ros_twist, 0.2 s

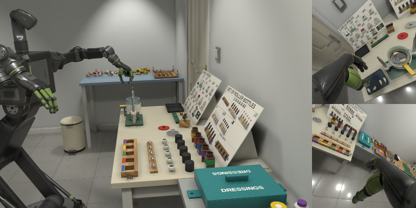R 363 -424 313, -1 0 -100, 100 0 -1, 96, tips 15 -12 123, 21 106 124, 4 106 125, -13 107 122, -28 104 102. L 425 445 232, -1 -1 -100, -96 -29 1, 25, tips 14 -27 124, 24 -67 125, 6 -67 125, -10 -41 66, -22 -39 59. Base. Camera 965 -1310 597, -18 94 -28, 98 18 -3

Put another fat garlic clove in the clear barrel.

right_twist: {linear: {x: 0.000, y: 0.000, z: 0.000}, angular: {x: 0.00, y: 0.00, z: 0.00}}
right_gripper: {position: 0.096}
right_thumb: {thumb_x: 0.000, thumb_y: 0.000, thumb_z: 0.000}
right_index: {index_x: 0.000, index_y: 0.000, index_z: 0.000}
right_middle: {middle_x: 0.000, middle_y: 0.000, middle_z: 0.000}
right_ring: {ring_x: 0.000, ring_y: 0.000, ring_z: 0.000}
right_little: {little_x: 0.000, little_y: 0.000, little_z: 0.000}
left_twist: {linear: {x: -0.102, y: 0.222, z: -0.143}, angular: {x: 0.02, y: 0.00, z: 0.15}}
left_gripper: {position: 0.025}
left_thumb: {thumb_x: 0.000, thumb_y: 0.000, thumb_z: 0.000}
left_index: {index_x: 0.000, index_y: 0.000, index_z: 0.000}
left_middle: {middle_x: 0.000, middle_y: 0.000, middle_z: 0.000}
left_ring: {ring_x: 0.000, ring_y: 0.000, ring_z: 0.000}
left_little: {little_x: 0.000, little_y: 0.000, little_z: 0.000}
cmd_vel: {linear: {x: 0.000, y: 0.000}, angular: {z: 0.00}}
